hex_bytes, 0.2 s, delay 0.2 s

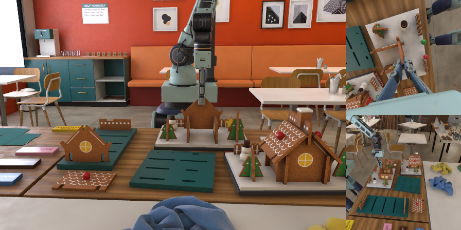R 107 224 1148, 0 100 0, 7 0 100, 7. Base. Camera 382, 0 24 97, 100 1 0

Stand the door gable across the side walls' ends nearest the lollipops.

802802834800800800FFE800800800
